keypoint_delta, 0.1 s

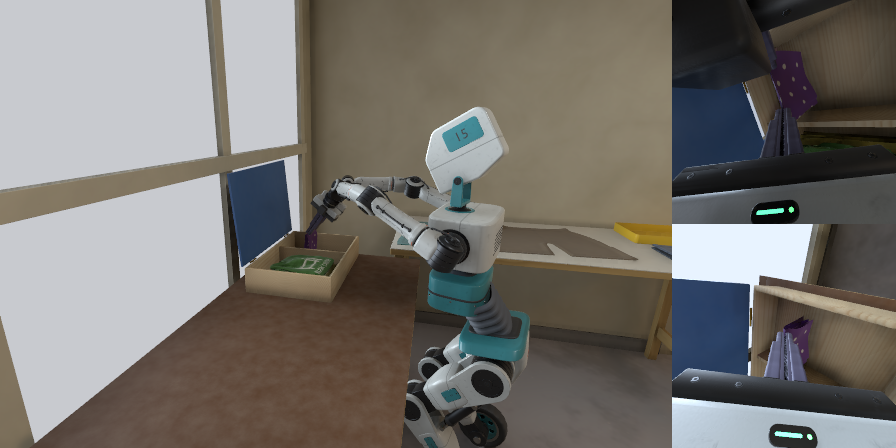R -94 477 1672, -58 81 4, 79 58 -20, 2. L -116 476 1583, -52 81 25, 74 58 -34, 2. Base. Camera 631, 0 27 96, 100 0 0

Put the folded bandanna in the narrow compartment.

R500500500503502499496497501 L500500500497497502503503499 B500500500
